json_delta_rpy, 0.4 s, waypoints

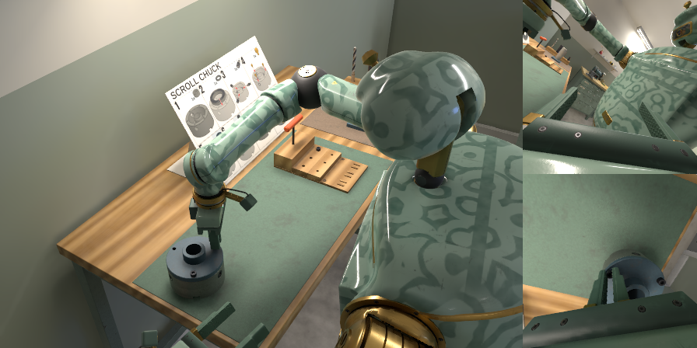R 474 -116 86, -1 0 -100, -34 94 0, 11. L 300 109 175, -41 -89 21, -75 46 47, 110. Base. Camera 51 568 897, 32 -72 -62, -92 -39 -2

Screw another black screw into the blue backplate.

{"right": {"position": {"x": 1.5, "y": -0.4, "z": -0.2}, "rotation": {"roll": -0.3, "pitch": -0.7, "yaw": -52.3}, "grip": 0.00}, "left": {"position": {"x": 0.5, "y": -0.1, "z": -0.2}}, "base": {"forward": -0.1, "left": 0.1, "turn_left": 0.0}}
